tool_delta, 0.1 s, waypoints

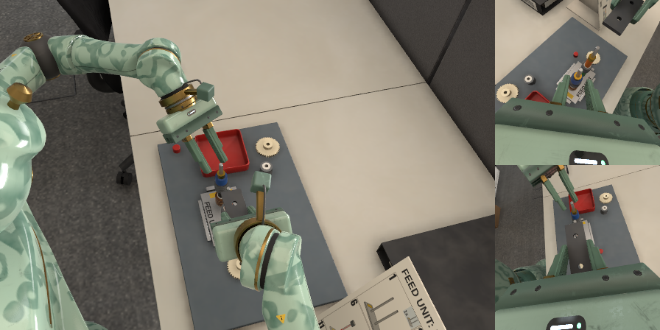R 7 668 372, -19 70 69, 96 0 27, 35. L -43 715 518, 47 70 -53, -75 1 -66, 29. Camera 866, 3 81 58, 100 -3 0

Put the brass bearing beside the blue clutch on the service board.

R487499486500499501465 L508499509500500501500
